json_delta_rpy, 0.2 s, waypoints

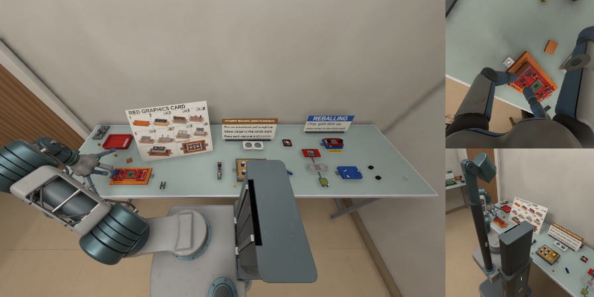R 528 -285 67, -26 -15 -95, -96 -1 27, 26, tips 0 -22 157, 124 0 138, 0 23 157, -124 0 138. Base. Head -90 52. Camera -60 88 746, 0 -62 -79, -100 0 0

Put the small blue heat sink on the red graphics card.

{"arm": {"position": {"x": -7.0, "y": -1.4, "z": 21.1}, "rotation": {"roll": -0.8, "pitch": -4.0, "yaw": 0.8}, "thumb": {"thumb_x": 0.0, "thumb_y": -0.1, "thumb_z": 0.0}, "index": {"index_x": 0.2, "index_y": 0.0, "index_z": -0.3}, "middle": {"middle_x": 0.0, "middle_y": 0.1, "middle_z": 0.0}}, "base": {"forward": 0.2, "left": 0.0, "turn_left": 0.0}}
